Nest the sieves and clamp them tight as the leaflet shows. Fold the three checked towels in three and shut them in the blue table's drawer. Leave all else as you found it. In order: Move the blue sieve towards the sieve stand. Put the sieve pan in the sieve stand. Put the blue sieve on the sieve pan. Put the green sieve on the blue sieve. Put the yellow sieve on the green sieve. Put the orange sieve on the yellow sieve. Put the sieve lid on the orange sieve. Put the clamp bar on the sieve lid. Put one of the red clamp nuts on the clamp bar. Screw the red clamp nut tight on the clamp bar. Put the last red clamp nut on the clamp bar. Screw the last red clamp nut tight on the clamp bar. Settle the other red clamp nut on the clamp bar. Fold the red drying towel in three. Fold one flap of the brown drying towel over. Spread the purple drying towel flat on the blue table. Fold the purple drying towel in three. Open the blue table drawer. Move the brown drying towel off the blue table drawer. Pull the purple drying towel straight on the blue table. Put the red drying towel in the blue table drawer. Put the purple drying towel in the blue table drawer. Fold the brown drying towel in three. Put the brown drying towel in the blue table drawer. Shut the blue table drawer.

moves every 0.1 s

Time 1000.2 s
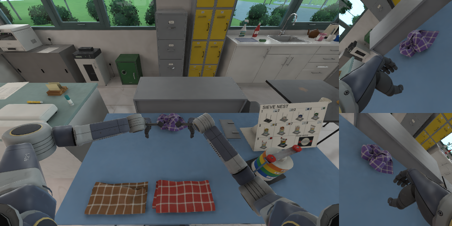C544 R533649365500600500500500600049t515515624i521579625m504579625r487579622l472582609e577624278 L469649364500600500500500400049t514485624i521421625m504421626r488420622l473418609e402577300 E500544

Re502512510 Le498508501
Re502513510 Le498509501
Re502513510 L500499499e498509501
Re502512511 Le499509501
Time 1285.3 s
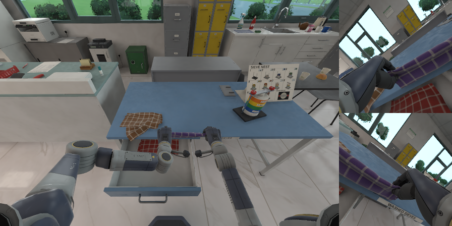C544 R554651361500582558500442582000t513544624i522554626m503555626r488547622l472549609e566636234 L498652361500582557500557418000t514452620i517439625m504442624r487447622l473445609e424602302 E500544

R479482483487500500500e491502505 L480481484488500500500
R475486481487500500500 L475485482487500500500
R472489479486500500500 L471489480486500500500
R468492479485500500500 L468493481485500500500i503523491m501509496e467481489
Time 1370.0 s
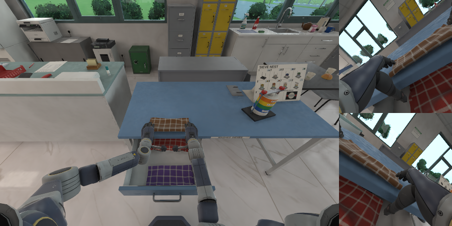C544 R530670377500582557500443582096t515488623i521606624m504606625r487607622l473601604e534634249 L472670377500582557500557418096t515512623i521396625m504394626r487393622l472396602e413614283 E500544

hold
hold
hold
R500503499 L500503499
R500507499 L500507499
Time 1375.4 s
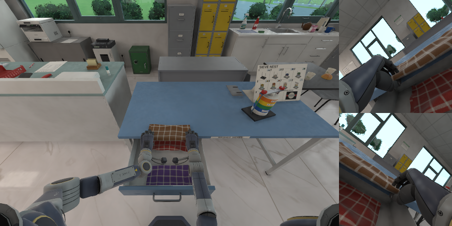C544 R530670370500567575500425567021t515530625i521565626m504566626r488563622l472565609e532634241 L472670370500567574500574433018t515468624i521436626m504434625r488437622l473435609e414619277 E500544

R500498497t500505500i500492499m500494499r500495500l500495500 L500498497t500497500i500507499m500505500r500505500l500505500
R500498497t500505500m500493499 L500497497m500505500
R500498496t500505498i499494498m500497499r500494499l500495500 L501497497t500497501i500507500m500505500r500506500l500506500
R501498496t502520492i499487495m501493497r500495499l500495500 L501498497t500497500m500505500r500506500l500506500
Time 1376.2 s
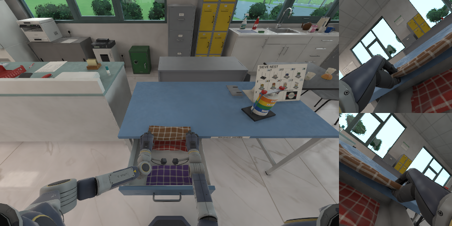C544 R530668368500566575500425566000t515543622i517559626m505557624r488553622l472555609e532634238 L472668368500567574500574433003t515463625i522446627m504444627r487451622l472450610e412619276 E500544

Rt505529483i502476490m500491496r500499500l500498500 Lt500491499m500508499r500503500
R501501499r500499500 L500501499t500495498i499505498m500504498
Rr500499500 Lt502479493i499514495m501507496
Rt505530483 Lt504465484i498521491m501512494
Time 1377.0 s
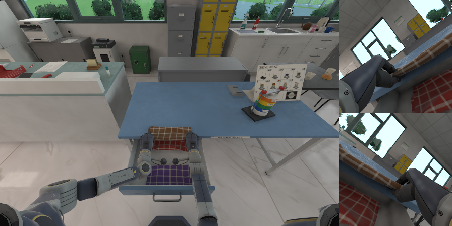C544 R530668368500566575500425566000t514544622i517559626m503557624r487551622l472554609e532634238 L473668368500567575500575433000t516460625i521446627m505445626r487453622l472451610e412619275 E500544

Ri503475489
hold
Lm498514493
Rl500499500
R500500499 L500500500
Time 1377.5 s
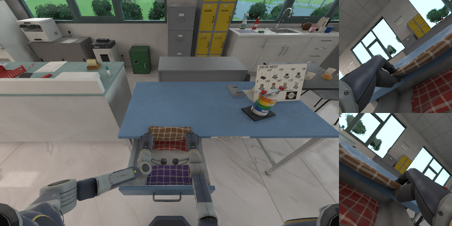C544 R530668368500566575500425566000t515544622i519559626m503557624r487551622l472553609e532634238 L472668368500567575500575433000t516460625i522446627m505445626r487453622l472451610e412619275 E500544

R500498499499500500500 L500498500499500500500
R500494499498500500500 L500494499498500500500
R501491498497500500500m501490496 L500490498497500500500
R501487497496500500500 L500487498497500500500e493494502
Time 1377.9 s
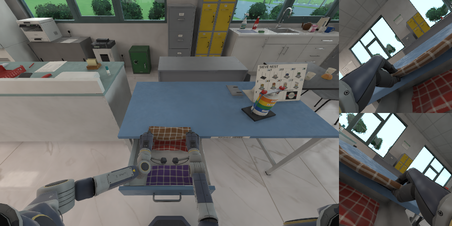C544 R530666367500569573500427569000t515544622i519559626m503557624r487551622l472553609e532634237 L472666367500569573500573431000t516460625i522446627m505446626r487453622l472451610e411618274 E500544

R500483497496500500500 L500485497496500500500
R500481496495500500500 L500482497495500500500
R501480495494500501500 L500480496494500500500
R501479495493500500500 L500479495492500500500
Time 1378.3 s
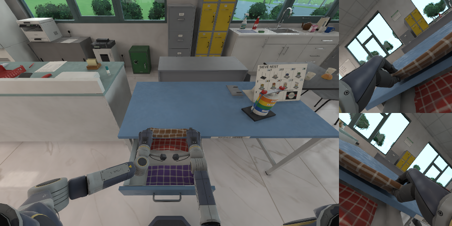C544 R530659366500574567500433574000t515544622i519559626m503557624r487551622l472553609e533634235 L472659366500574567500567426000t516460625i522446627m505446626r487453622l472451610e407615275 E500544

R500479494492500500500 L500478494491500500500
R501480491491500500500 L501480492491500500500
R501482489490500500500 L501482490490500500500e492487507
R500485486488500500500 L500484487489500501500e492486508
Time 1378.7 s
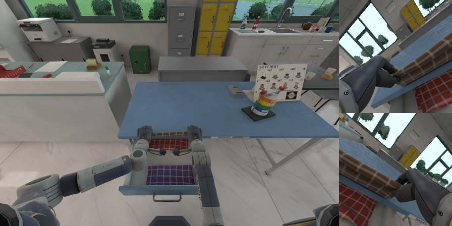C544 R530651362500583556500444583000t515544622i519559626m503557624r488551622l472553609e534634235 L472651362500583556500556417000t516460625i522446627m505446626r487453622l472451610e403611276 E500544

R500488484488500500500 L500487484488500501500e493488507
R500490484489500500500 L501491484489500500500e494490506
R501492485490500500500 L501493485490500500500
R501495488492500500500 L500494489493500500500
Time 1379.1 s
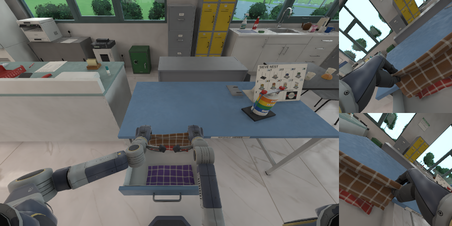C544 R530647355500591542500458591000t516543622i519558626m503556624r488551622l472553609e532634236 L472647355500591541500541409000t516460625i522446627m505446626r487453622l472451610e400606278 E500544

R500497493495500500500 L501497493495500500500
R501499496
L500499499
L500499499
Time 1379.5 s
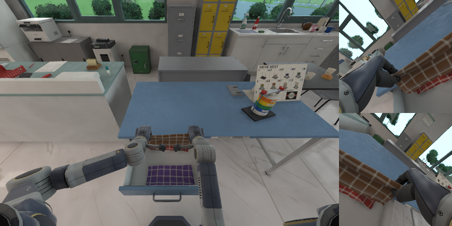C544 R530646353500593538500462593000t516543622i519558626m503556624r488551622l472553609e531633236 L473646354500593537500537407000t516460625i522446627m505446626r487453622l472451610e399605279 E500544

hold
hold
hold
hold
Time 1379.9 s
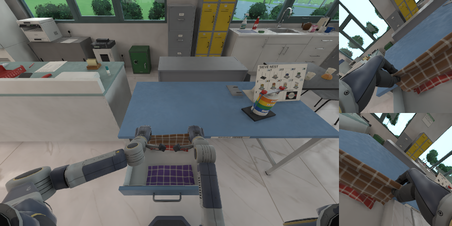C544 R530646353500593538500462593000t516543622i519558626m503556624r488551622l472553609e531633236 L472646354500593537500537407000t516460625i522446627m505446626r487453622l472451610e399605279 E500544

hold
hold
hold
hold
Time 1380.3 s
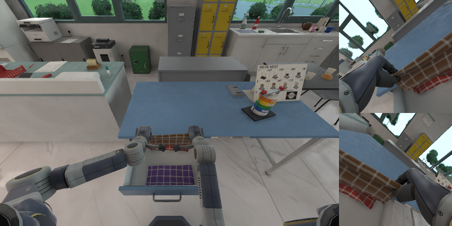C544 R530646354500593538500462593000t516543622i519558626m503556624r488551622l472553609e531633236 L472646354500593537500537407000t516460625i522446627m505446626r487453622l472451610e399605279 E500544

hold
hold
hold
hold
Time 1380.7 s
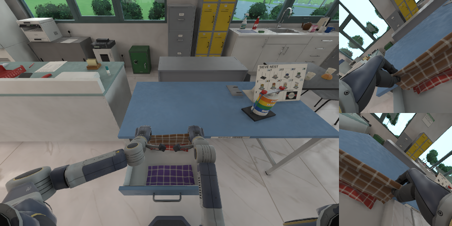C544 R530646354500593538500462593000t516543622i519558626m503556624r488551622l472553609e531633236 L472646354500593537500537407000t516460625i522446627m505446626r487453622l472451610e399605279 E500544

hold
hold
hold
hold
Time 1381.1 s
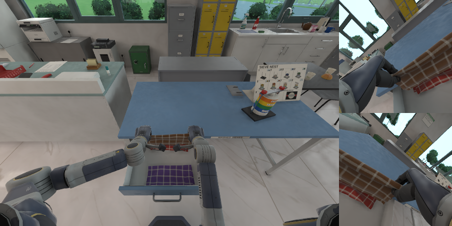C544 R530646354500593538500462593000t516543622i519558626m503556624r488551622l472553609e531633236 L472646354500593537500537407000t516460625i522446627m505446626r487453622l472451610e399605279 E500544

hold
hold
hold
R500502499 L501502499
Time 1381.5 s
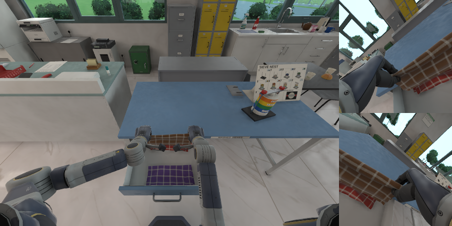C544 R530646354500593538500462593000t516543622i519558626m503556624r488551622l472553609e531633236 L472646354500593537500537407000t516460625i522446627m505446626r487453622l472451610e399605279 E500544

R500505500501500500500 L501505499501500500500
R501510500503500500500 L500510500503500500500
R501515500504500501500e505501491 L500514500504500500500
R501518500505500501500e497498490 L501518500504500500500
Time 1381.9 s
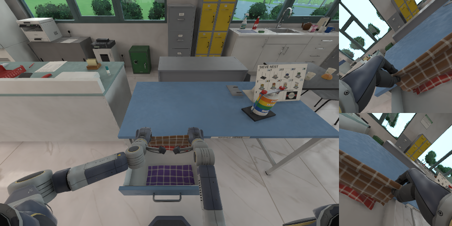C544 R530650354500591541500459591000t516543622i519558626m503556624r488551622l472553609e533634234 L472650354500591541500541409000t516460625i522446627m505446626r487453622l472451610e400608277 E500544

R500521500505500500500e490495490 L500521501505500500500
R500522501505500500500e489495493 L500521501505500500500
R501521502504500500500e491496497 L501521502505500500500
R501519505504500500500e493498501 L501519505504500500500
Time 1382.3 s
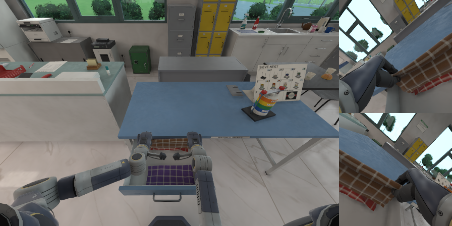C544 R530660355500588547500453588000t516544622i519559626m503556624r488551622l472553609e529632231 L472660355500588547500547412000t516460625i522446627m505446626r487453622l472451610e403613273 E500544

R501518507504501500500e496499505 L501518507503500500500
R500517509503501500500e500502508 L501517509503500500500
R500516510502500500500e504503510 L500516510503500500500
R501515510502500500500e505503511 L500515510502500500500
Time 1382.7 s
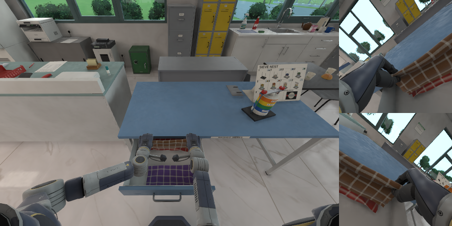C544 R530667360500586551500449586000t516544622i519559626m503557624r488551622l472553609e529632234 L472667360500586551500551414000t516460625i522446627m505446626r487453622l472451610e406616273 E500544

R501514509502500500500e505503510 L500514509502500500500
R501514508e504503510 L501513508
R501513506501500500500e503502509 L501512507501500500500
R501511505e502501507 L500511505
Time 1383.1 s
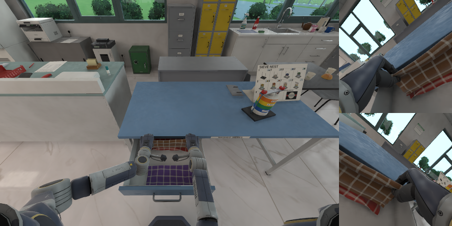C544 R530674364500585553500447585000t516544622i519559626m503557624r488551622l472553609e530633238 L473674364500585553500553415000t516460625i522446627m505446626r487453622l472451610e409618275 E500544

R500509503e502501506 L500509503
R500506502e502500505 L501506502
R500503501r500499500e501500504 L500503501
Re500500503 L500501501
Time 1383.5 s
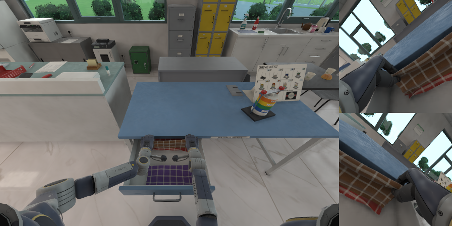C544 R530677365500585553500447585000t516543622i519559626m503556624r487551622l472553609e531634240 L473677365500585553500553415000t516460625i522446627m505446626r487453622l472451610e411618276 E500544

hold
R500501501
hold
hold
R500501499 L500500499
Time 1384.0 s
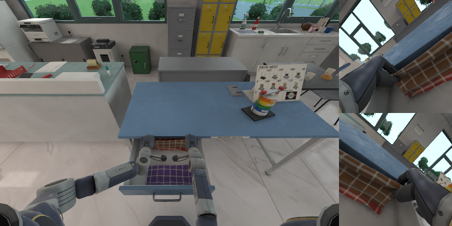C544 R530677366501584554500446584000t516543622i519559626m503555624r488550622l472553609e531634240 L473677366500585553500553415000t516460625i522446627m505446626r487453622l472451610e411619276 E500544

R500501497 L500500497
R500500494t504531483 L500500494499500500500
R501499490498500500500 L500499490498500500500
R500499487497500500500 L501499487498500500500
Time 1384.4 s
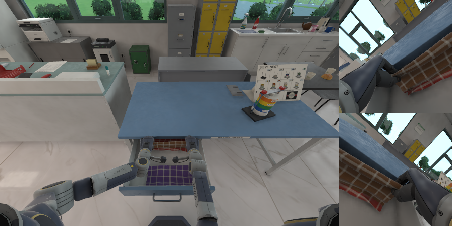C544 R530677362501586552500448586000t516544622i519559626m503556625r488550622l472553609e531633237 L472677362500586551500551414000t516460625i522446627m505446626r487453622l472451610e410619274 E500544

R500500486497500501500i501475489 L501500486498500500500
R500502487497500500500 L501503486497500500500e496499498
R501505487497500500500i501474489l500499500 L500505487497500500500
R501506488497500500500t505531482 L500505488497500500500
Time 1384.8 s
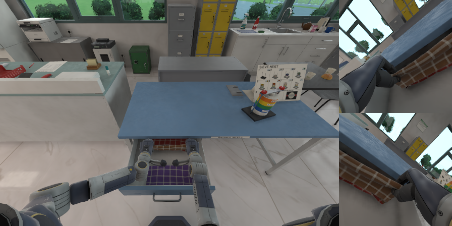C544 R530679357500588548500452588000t516543622i519558626m503556625r488550622l472552609e530633233 L472679356500588548500548412000t516460625i522446627m505446626r487453622l472451610e409618272 E500544

R501507488496500500500m501490496 L500506489496500500500
R500508488495500500500 L501508489495500500500
R500509489496500500500r500499500 L501510489496500501500
R500510490496500500500t505532482e495497498 L500511489496500500500
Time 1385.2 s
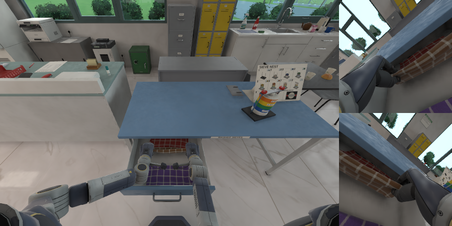C544 R530682353500590543500457590000t516543623i519558626m503556625r487550622l472552609e530632231 L473682352500590543500543410000t516460625i522446627m505446626r487453622l472451610e408619271 E500544

R501511490495500500500i500474489m501489495e492497499 L500511490495500500500
R501511490494500500500e491497500 L500510491494500500500
R501511491494500500500t504533481l501499500e490497501 L500510491494500500500
R500510492494500500500e490496503 L500510492494500500500
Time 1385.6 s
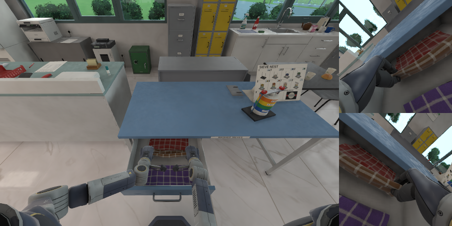C544 R530688348500594535500465594000t517542623i523557627m503556625r488549622l472551609e526631230 L472688348500594534500534406000t516460625i522446627m505446626r487453622l472451610e408619270 E500544

R500510492494500500500r500499500e490496504 L500511493494500500500
R500509493495500500500e491496504 L501509494495500500500
R501508494495500500500e492497505 L501508494495500500500
R500506496e494498504 L501505495
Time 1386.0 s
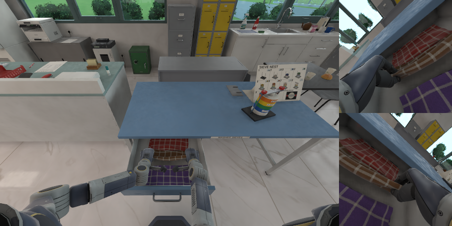C544 R530692345500596527500473596000t517542623i523557627m503556625r487548622l473551609e522629232 L473692345500596527501527404000t516460625i522446627m505446626r487453622l472451610e409619271 E500544

R500503497498500500500e497499503 L500503497498500501500
R501501498e499500502
R501500499e500500501
Re500500501
hold
